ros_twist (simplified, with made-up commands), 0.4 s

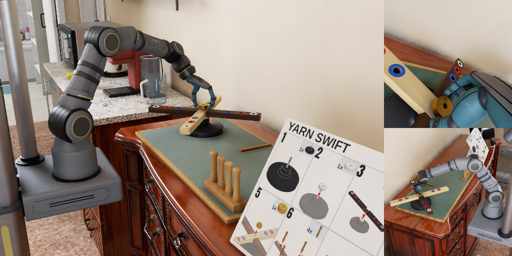R 549 119 113, 0 0 -100, 73 -68 0, 41, tips 13 12 105, 17 66 106, 3 66 106. Base. Camera -118 -1275 565, 38 86 -33, 91 -41 -2

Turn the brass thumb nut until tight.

twist: {linear: {x: -0.004, y: 0.001, z: -0.002}, angular: {x: 0.01, y: 0.02, z: 1.78}}
gripper: {position: 0.041}
thumb: {thumb_x: 0.000, thumb_y: 0.004, thumb_z: 0.000}
index: {index_x: 0.000, index_y: 0.000, index_z: 0.000}
middle: {middle_x: 0.000, middle_y: 0.000, middle_z: 0.000}
cmd_vel: {linear: {x: 0.000, y: 0.000}, angular: {z: 0.000}}
